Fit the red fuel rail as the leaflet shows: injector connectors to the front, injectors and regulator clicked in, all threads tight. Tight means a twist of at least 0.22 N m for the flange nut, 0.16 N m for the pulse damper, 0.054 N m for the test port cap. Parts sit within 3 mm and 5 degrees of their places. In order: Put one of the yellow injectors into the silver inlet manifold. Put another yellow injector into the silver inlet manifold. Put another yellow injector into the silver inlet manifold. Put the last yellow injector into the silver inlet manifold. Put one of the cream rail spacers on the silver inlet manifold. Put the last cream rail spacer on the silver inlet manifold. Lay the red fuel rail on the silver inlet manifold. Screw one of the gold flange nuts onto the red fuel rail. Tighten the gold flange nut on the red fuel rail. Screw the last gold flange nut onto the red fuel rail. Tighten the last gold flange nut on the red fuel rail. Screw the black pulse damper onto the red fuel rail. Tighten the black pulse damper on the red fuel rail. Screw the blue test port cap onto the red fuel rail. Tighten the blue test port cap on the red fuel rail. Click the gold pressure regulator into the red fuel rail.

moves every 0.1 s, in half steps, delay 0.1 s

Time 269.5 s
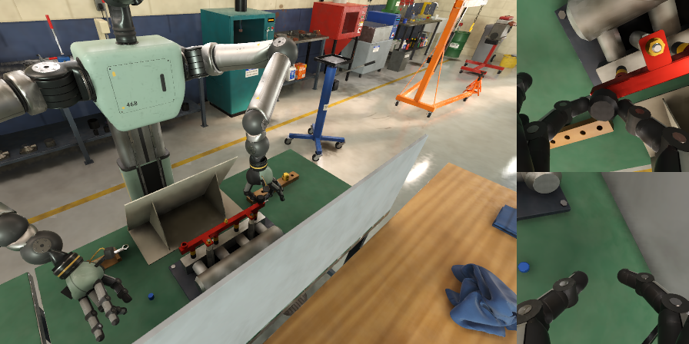C538 R422675326572566477521448417030t500475644i523602629m500523646r477601631e307586361 L508671422510599501401510491025t500523644i523423645m500480646r477414641e520558480

hold
Lr500504502
hold
Lt500490497m500517494r500501500
Lt500499500m500501500r500498499
Lt500501500m500499500
hold
Lt500501500
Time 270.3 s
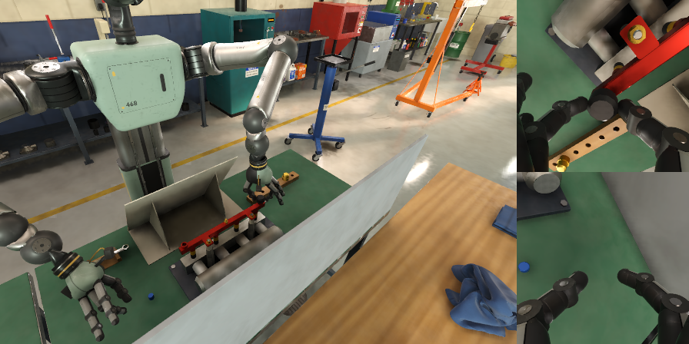C538 R422675326572566477521448417030t500475644i523602629m500523646r477601631e307586361 L508671422510599499401510508030t500525645i523423645m500477647r477417643e520557481

Lt500501500i500498499m500500499r500498499
Lt500504500i500497499m500496500r500497499
Lt500505500i500497499
Lt500503500i500495498r500497498
Li500488493r500493495
Li500484490r500491494
Li500485490r500489492
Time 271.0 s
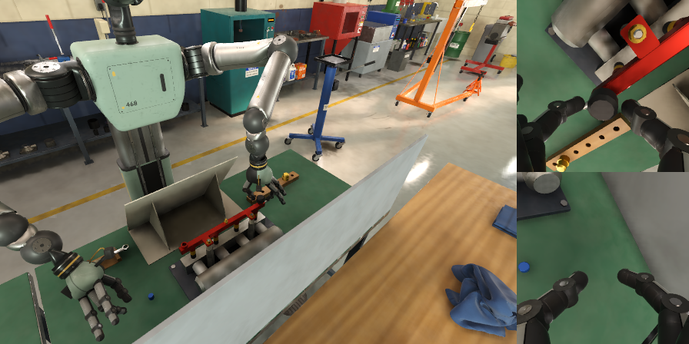C538 R422675326572566477521448417030t500475644i523602629m500523646r477601631e307586361 L508671422510599499401510508038t500529645i523413640m500473647r477411639e520557481

Li500489492r500490492
Li500493495r500492494
L500498503500478500500
L499498502500436500500i500498498m500499500r500498498
L499498502498406499500r500499499
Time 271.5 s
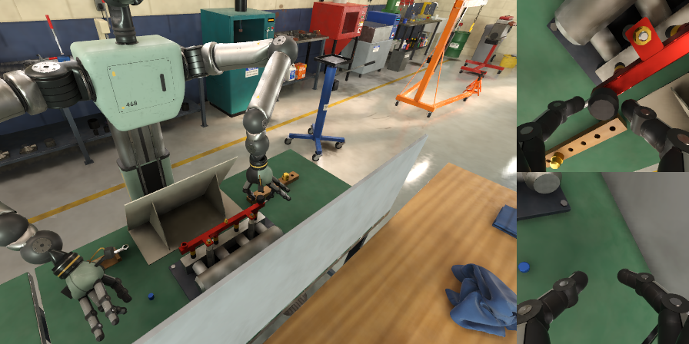C538 R422675326572566477521448417030t500475644i523602629m500523646r477601631e307586361 L508671422510599500401510495038t500529645i523398630m500473647r477399630e520557481

L500500503500398500500
L502500501500398500500r500497497e499520487
L499498502500398500500
L500498503500398500500
L502500504500398500500r500497497
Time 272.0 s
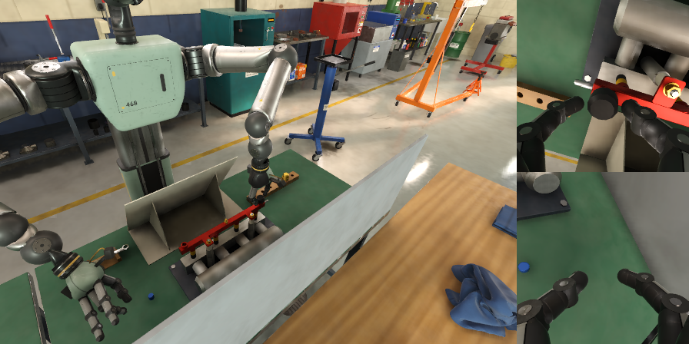C538 R422675326572566477521448417030t500475644i523602629m500523646r477601631e307586361 L508671422505600508448510415038t500529645i523398629m500473647r477400631e521563479

L502500501500398500500
L500498503500398500500e504512505
L502498504500398500500e503500507
L500498503498400499500
L500500503498396499500e509516521
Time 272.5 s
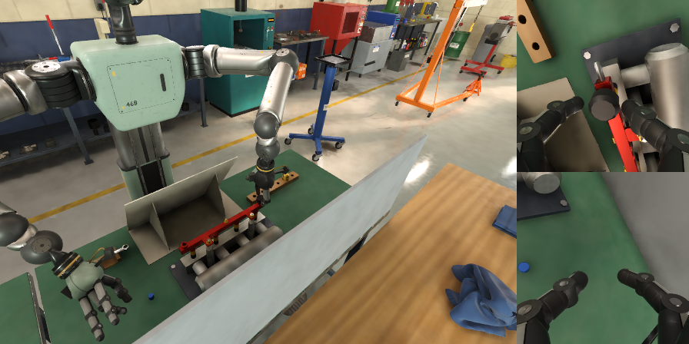C538 R422675326572566477521448417030t500475644i523602629m500523646r477601631e307586361 L509671422496600509541510409038t500529645i523398629m500473647r477400631e522567481

L501500506500398500500
L500498503499400502500
L500498503499398502500
L501498506500398500500
L501500506500398500500e509514529
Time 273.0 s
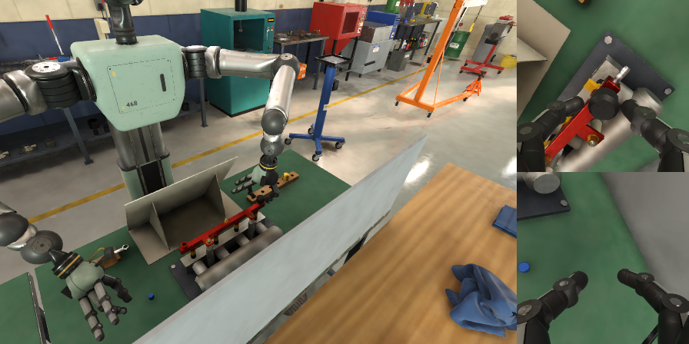C538 R422675326572566477521448417030t500475644i523602629m500523646r477601631e307586361 L509671422490599501598510483038t500529645i523398629m500473647r477400631e526573489

L499500504499398502500
L499498502500398500500
L498498503500398500500
L498498503499398502500
L499500504499396502500e503514510
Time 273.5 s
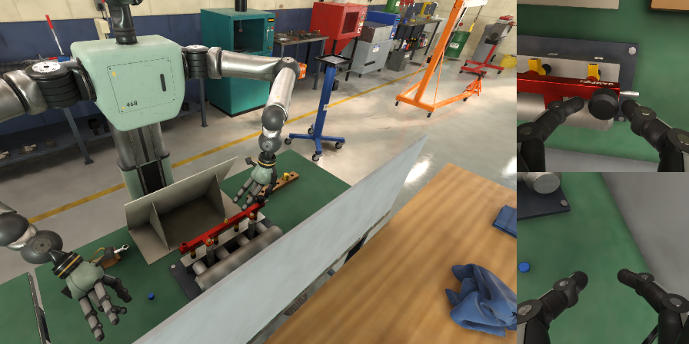C538 R422675326572566477521448417030t500475644i523602629m500523646r477601631e307586361 L509671422493599492569511572038t500529645i523398629m500473647r477400631e527578496

L499500504500398500500
L498498503500420500500
L499498502500462500500
L499498502
hold
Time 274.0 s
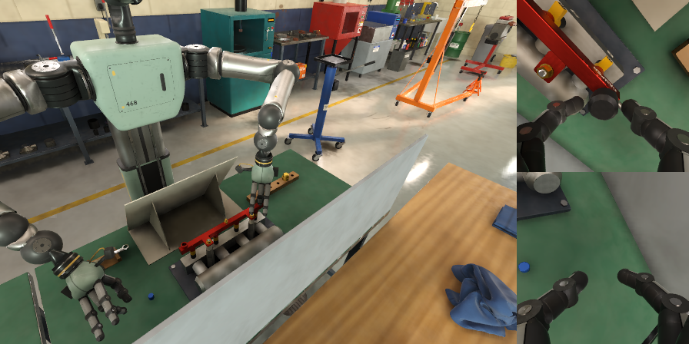C538 R422675326572566477521448417030t500475644i523602629m500523646r477601631e307586361 L509671422499599489511511599038t500529645i523398629m500473647r477400631e528580498

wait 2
L499500502t500499500m500502500r500498498
Lt500496500m500505500
hold
Lt500496500m500505500r500497497
Lt500496500m500505500
Lt500496499i500500501m500507498r500497497
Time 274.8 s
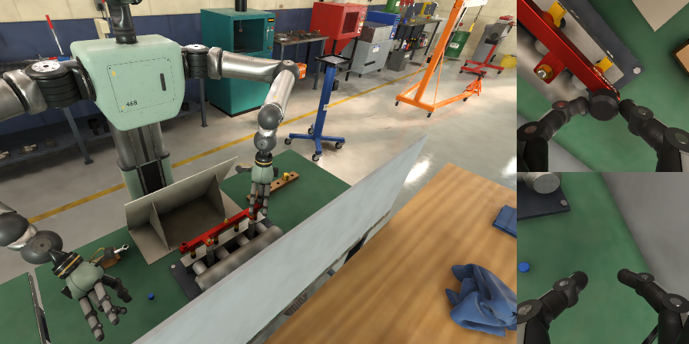C538 R422675326572566477521448417030t500475644i523602629m500523646r477601631e307586361 L509671422499599489511511599030t500525645i523398629m500478647r477401632e528581498

Lt500486495i500504503m500522491r500499499
L500500503499506502500t500476490i500506505m500535482r500502502
L499500504500544500500t500475489i500509507m500536480r500505504
L500498503500586500500t500475490i500506504m500536481r500506504e500488493
Re504504498 L500498503500604500500i500503502r500506504
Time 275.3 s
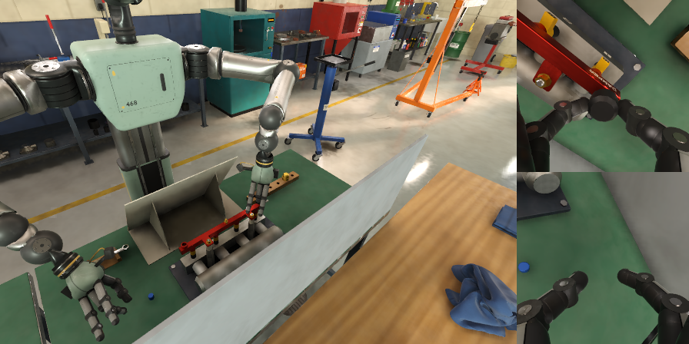C538 R422675326572566477521448417030t500475644i523602629m500523646r477601631e307586361 L509671422497599490534511593025t500523644i523408638m500480646r477405636e528580498

L500496503498606499500t500476490r500506504
L499498502500608500500i500499499r500507504
L499498502500606500500t500477491m500535482r500507504
L499498502500606500500
L499498502500606500500r500505503e493478465
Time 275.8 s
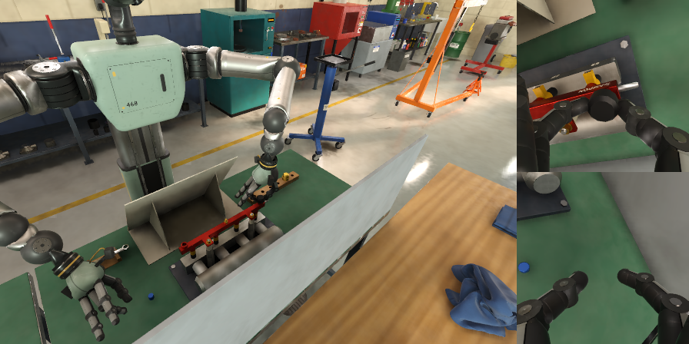C538 R422675326572566477521448417030t500475644i523602629m500523646r477601631e307586361 L509671422490599497597511521025t500523644i523415643m500480646r477415642e527576494

L499498502500606500500t500478491m500534483r500505502
L499498502498606499500
L499498502498606499500e487476464
L498498503500608500500r500502501
L498498503500608500500
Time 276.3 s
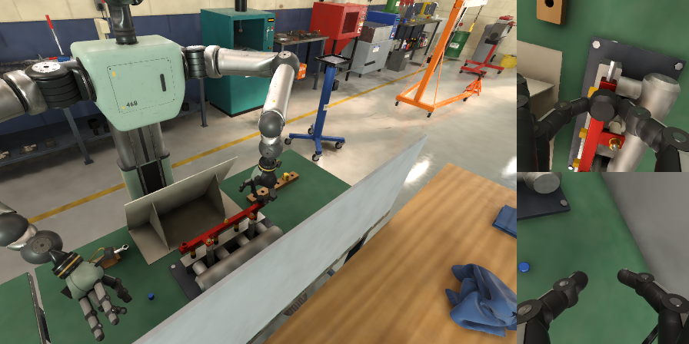C538 R422675326572566477521448417030t500475644i523602629m500523646r477601631e307586361 L509671422493600507569510429025t500523644i523416643m500480646r477421644e524570485

L498498503500608500500
L498498503500606500500e485474472
L498498503500602500500
L498498503500580500500
L498498503500554500500
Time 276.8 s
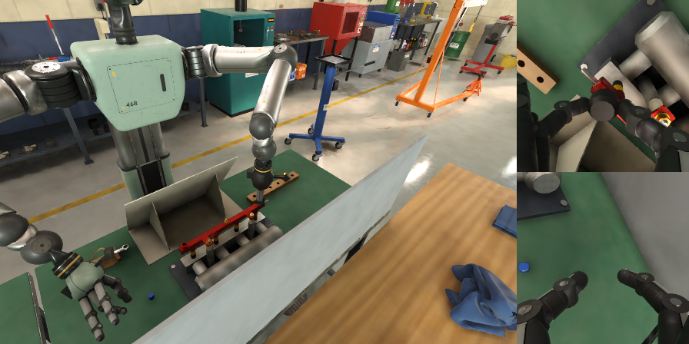C538 R422675326572566477521448417030t500475644i523602629m500523646r477601631e307586361 L508671422502600510479510403025t500523644i523416643m500480646r477422645e521563478

L499500504500542500500
L499500504500542500500
L499500504500540500500
L499500504500540500500
L499500504500540500500
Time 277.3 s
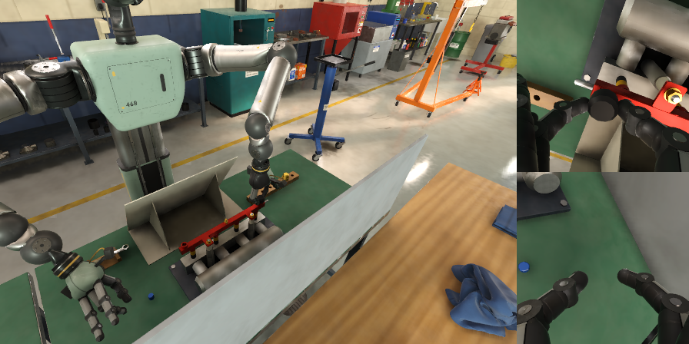C538 R422675326572566477521448417030t500475644i523602629m500523646r477601631e307586361 L508671422506599508442510419025t500523644i523416643m500480646r477422645e520561477

L499500504500542500500e497488498
L499500504500542500500
L498500503500542500500e504506505
L499498504500540500500
L499498504500540500500
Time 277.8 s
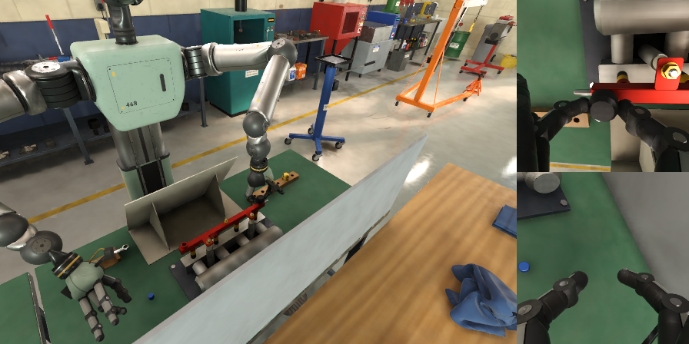C538 R422675326572566477521448417030t500475644i523602629m500523646r477601631e307586361 L508671422509599505415510448025t500523644i523416643m500480646r477422645e520559478

L499500504500542500500
L499500504500542500500
L499498504498542499500
L499498502498540499500
L499500502500526500500
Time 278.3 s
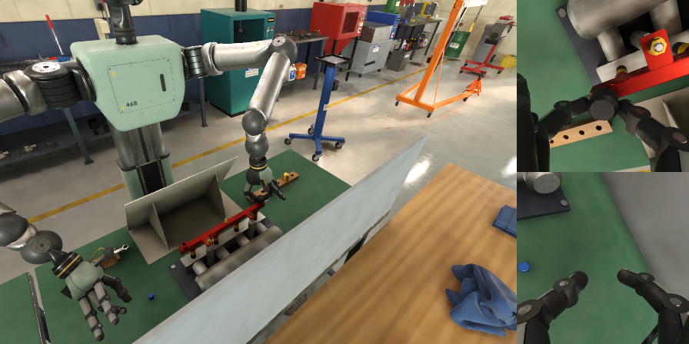C538 R422675326572566477521448417030t500475644i523602629m500523646r477601631e307586361 L508671423511599501402511483025t500522644i523416643m500480646r477422645e520558479

hold
hold
Lt500484494i500496498m500526489
L501498498t500495498i500499499m500509497
Lt500501500i500501500m500500501
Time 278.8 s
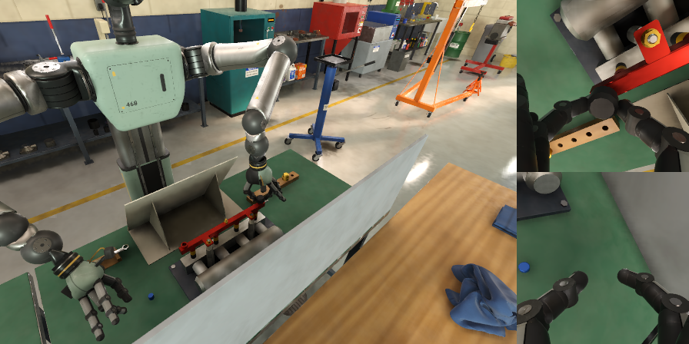C538 R422675326572566477521448417030t500475644i523602629m500523646r477601631e307586361 L508672423511599501401511490025t500522644i523415642m500480646r477422645e520557480

Lm500499500
Li500500501
Lt500501500i500498499m500500499
L500498500t500503500i500496498m500497499r500495498
Lt500508501i500492495m500492500r500489494
Lt500509500i500488492m500492500r500486492
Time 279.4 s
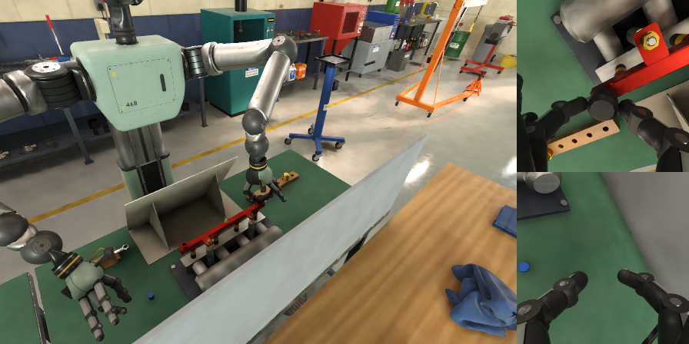C538 R422675326572566477521448417030t500475644i523602629m500523646r477601631e307586361 L508671422511599501401511491031t500525644i523414642m500476646r477421645e520557480

Lt500505501i500488491m500495501r500484490
Lr500487491
Li500494495r500491493
Li500496496m500501500r500495496
hold
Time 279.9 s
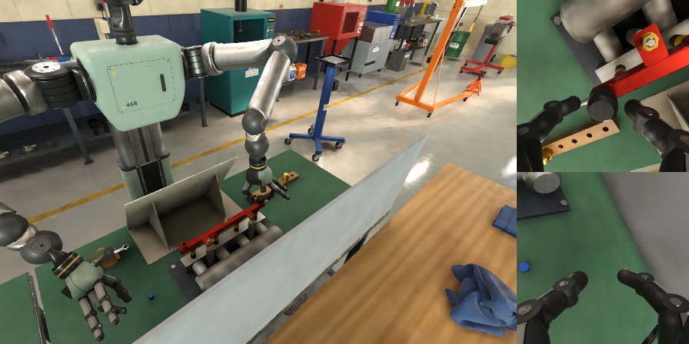C538 R422675326572566477521448417030t500475644i523602629m500523646r477601631e307586361 L508671422511599501401511490045t500532645i523400632m500469647r477401632e520557480

Li500498498
Li500496496
Li500496496r500499499
R499498504496496502500t500499500m500501500 L500496503
R501500508476476513500 L499482504
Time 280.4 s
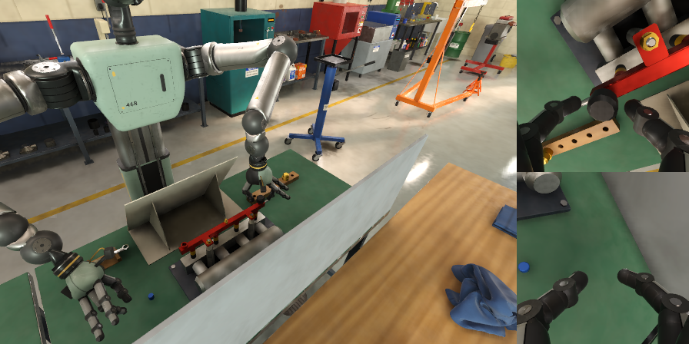C538 R422675326572566477522448417030t500475644i523602629m500523646r477601631e307586361 L508671422511599501401511490045t500532645i523401632m500470647r477398629e520557480

R502502514457454523500 L501466506497494500500
R506502516448444529500 L504458508492466504500
R504502515446442531500 L509458511486438510500
R503500517448440529500 L512470514485424511500
R504500515449438530500e525486486 L514482515485420514500
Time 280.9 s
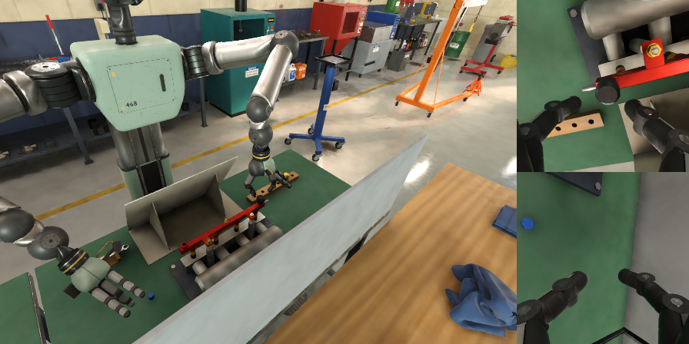C538 R422676329565573479564432464031t500474644i523602629m500524646r477601631e310585360 L510662423507600496409504459045t500532645i523401632m500470647r477397629e522555487

R504502512452438530500e529482484 L512492514485420514500
R502502511452436530500 L512494514485416514500
R501502513455434529500 L512496514486416517500
R502500511456434528500 L511498515487418518500
R504500512458434529500e528496488 L511498515489418519500e507520549
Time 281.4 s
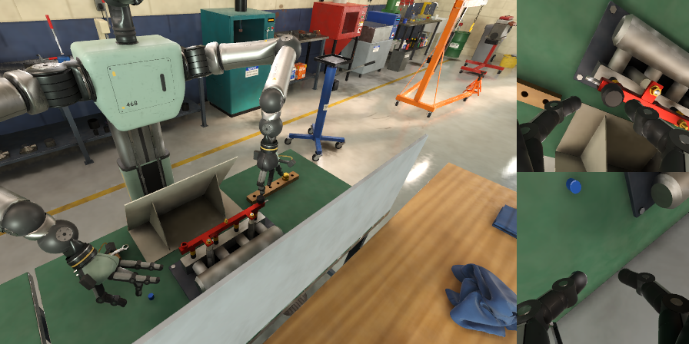C538 R423677332556580481580453538031t500474644i523602629m500524646r477601631e315581357 L513660426499599485465485407045t500532645i523401632m500470647r477397629e527560503

R502502514458432529500e531496488 L511500515489418522500e504518547
R502504514462430527500e532488486 L511502515489418522500
R502502511463428528500e536484484 L511500515491420523500
R502502511464428526500 L513500516490420525500
R502504511464428526500e531498488 L513502516490420525500
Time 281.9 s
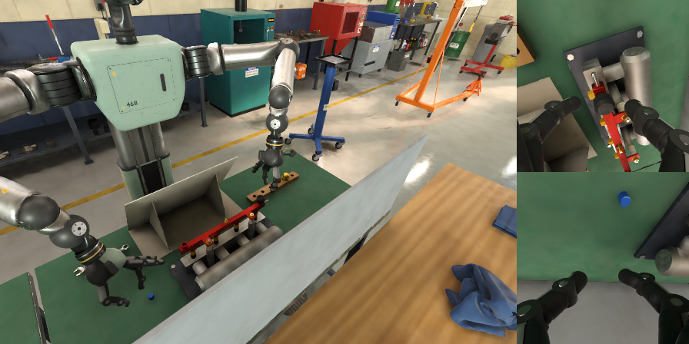C538 R423678335546587482542496591031t500474644i523602629m500524646r477601631e322578353 L517661430495596473543478413045t500532645i523401632m500470647r477397629e528566518

R502504511467428526500 L513502516490420527500
R502504511470426525500 L511500515492420529500
R502504511470426525500e536494491 L513502516492422529500
R501506513473426525500e537500489 L513502516491422530500
R501506513475424524500e541494490 L512502518491422533500
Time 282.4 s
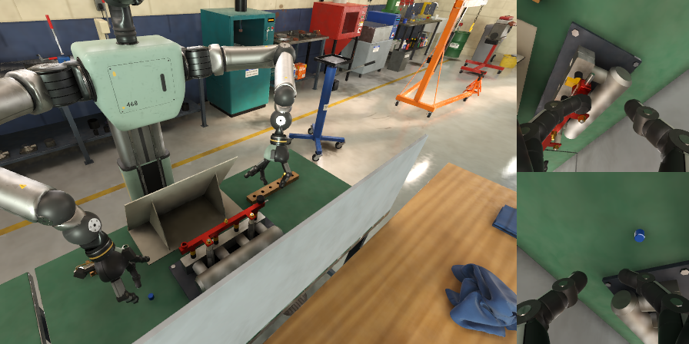C538 R424680338536592483471528592031t500474644i523602629m500524646r477601631e330577351 L521661434495592461595492470045t500532645i523401632m500470647r477397629e526573532

R502506511475422524500 L512500518490422535500
R500506510478424524500e539496493 L513500519490424535500
R501506513479422522500e539500493 L514502522490424535500
R501508513482422522500e543496494 L513502519490426535500
R500508510484420523500e540500496 L513502519489426536500
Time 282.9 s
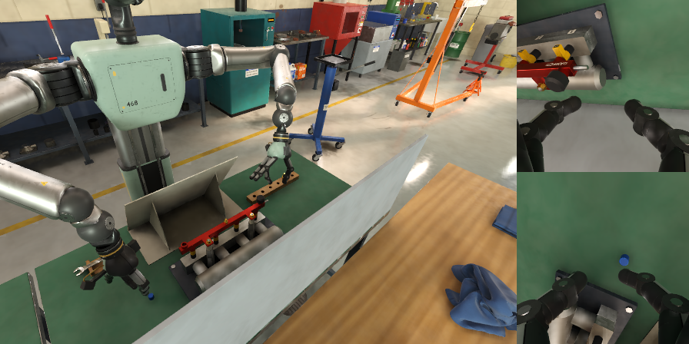C538 R424682341525596485413529539031t500474644i523602629m500524646r477601631e340575349 L525662439498587450588525541045t500532645i523401632m500470647r477397629e522577545

R500512510484418523500e540506496 L514504522487426540500
R502512511488420521500e541504497 L514504522487428540500
R502512511491420520500e538508498 L514502522487426540500
R499516512491420520500 L513506526487428542500
R500516510491418520500 L514502525484428543500
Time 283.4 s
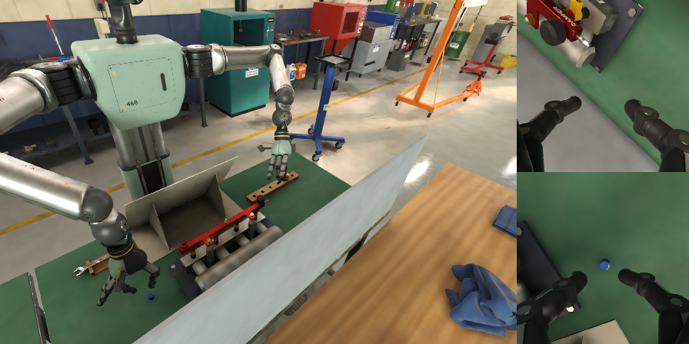C538 R425686344514598488407509463031t500474644i523602629m500524646r477601631e350576348 L530663444505581441527555579045t500532645i523401632m500470647r477397629e517580556

R501516513493418520500e542512500 L515504528484428543500
R501520513496420519500 L515506528482430543500
R498526513499420519500 L515508528482430543500
R502528511500424517500 L514508529480432545500
R502528511501434516500 L515510530478432545500
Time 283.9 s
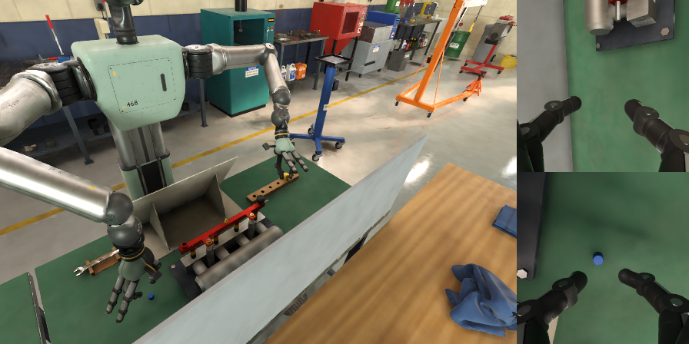C538 R425692347503599490459492409031t500474644i523602629m500524646r477601631e361577349 L535665451515575435451562561044t500532645i523401632m500470647r477397629e510581566

R500516507501462508500 L516512533478432545500
L516516533476432544500e478506521
R494500501 L511524532476434544500e483510517
L512528531476438542500e491506509
L509534526480454532500e502502497
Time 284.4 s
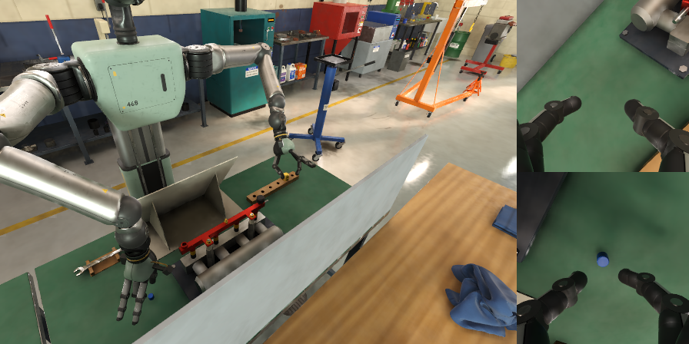C538 R426696348500600491482491402031t500474644i523602629m500524646r477601631e367578350 L540671460526569432407537501044t500532645i523401632m500470647r477397629e504582573

L503536517487472518500e514498488
L500522507494488508500
hold
L498496499
L497496500
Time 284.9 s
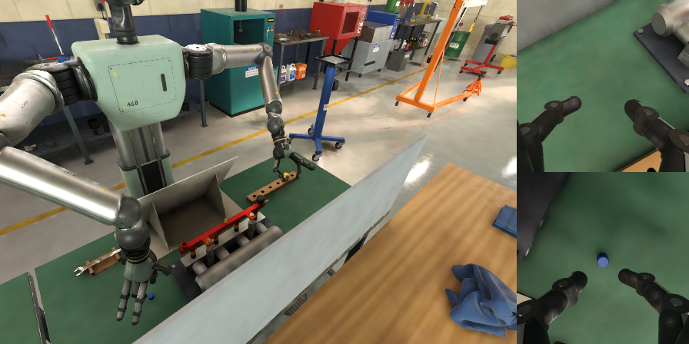C538 R426696348499600491482491402031t500474644i523602629m500524646r477601631e367578350 L541677463530567432405523481044t500532645i523401632m500470647r477397629e505582572

hold
hold
L496498499
R498500499 L495496497
hold
hold
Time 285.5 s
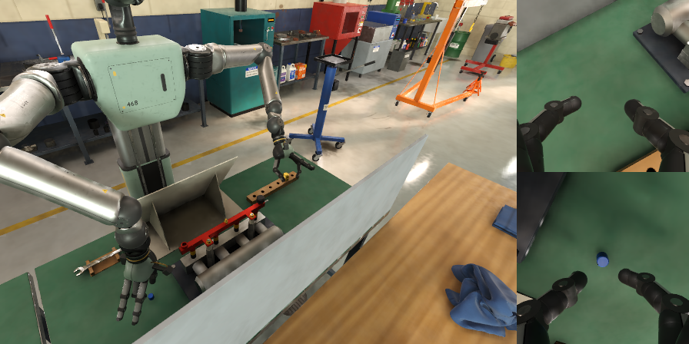C538 R426696348500600491482491402031t500474644i523602629m500524646r477601631e367578350 L541677463530567432405524481044t500532645i523401632m500470647r477397629e505582571

hold
R496512499
R497526498
R498528496
R500526497 L497498500
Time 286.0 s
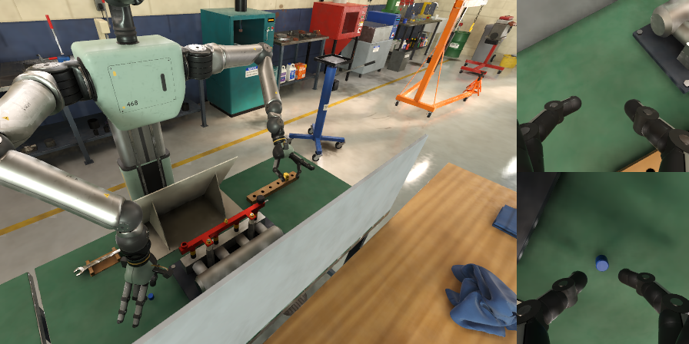C538 R426700347499600491482491402031t500474644i523602629m500524646r477601631e368580350 L541676463530567432405524481044t500532645i523401632m500470647r477397629e505582571

R498522499
R496518499
R496512502
R497508500
R498504499
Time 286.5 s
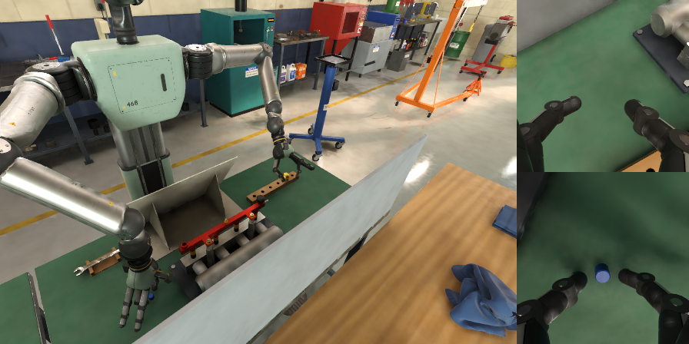C538 R426705347499600491482491402031t500474644i523602629m500524646r477601631e369584350 L541676463530567432405524481044t500532645i523401632m500470647r477397629e505582572

hold
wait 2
R499498502t500502500m500497500r500502498
R499498502498498499500t500506500m500494500
R499498502t500509500m500491500
R497498500500500500500t500511500m500489500
